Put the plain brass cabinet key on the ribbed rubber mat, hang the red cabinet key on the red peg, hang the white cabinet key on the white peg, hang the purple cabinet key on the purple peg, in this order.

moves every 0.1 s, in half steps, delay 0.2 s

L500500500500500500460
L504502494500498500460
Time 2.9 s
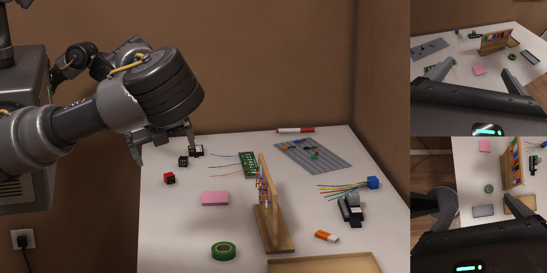C523 R473653596514586549596476515110e481584503 L466667718581543460451511413110e357669747

L509504486501496502460
L518508475500494504460
L529512460498492505460
L541518445499488507460
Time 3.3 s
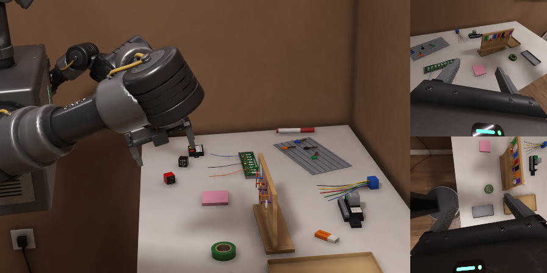C523 R473653596514586549596476515110e481584503 L467668716581544462453511413073e358669747

L552522430500484509472
L548520435499484507500
L535516450498486505500
L524512463498490505500
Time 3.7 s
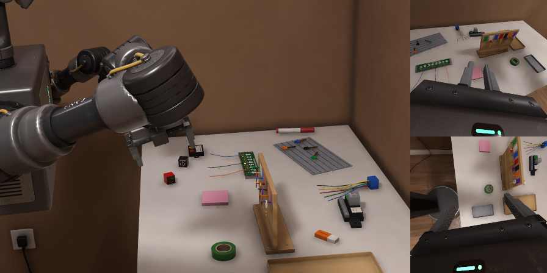C523 R473653596514586549596476515110e481584503 L475672706582548468459508409023e369665752

L523508466500492504500e561480514
L523508466500494504500e557452523
L524510468500492504500e557432527
L524512468498490505500e565436521
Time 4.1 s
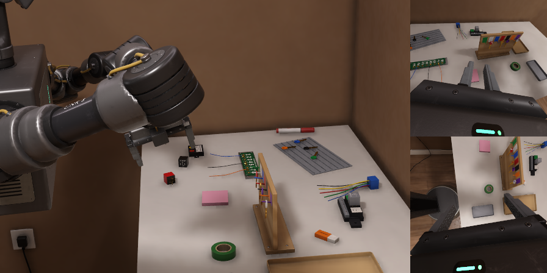C523 R473653596514586549596476515110e481584503 L482675696582551474467506406024e383661755

L524512468498490505500e575460506
L526512467498492505500e582488489
L526512464500492504500e592508477
L525512462500492504500
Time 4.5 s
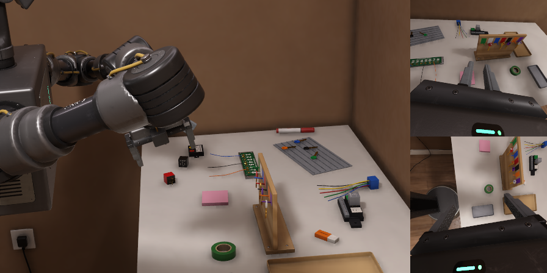C523 R473653596514586549596476515110e481584503 L487677689582554480473504404024e397650758

L528514459499490507500
L533516454499488507500
L537516449501488506500
L538518447499488507500e632444432
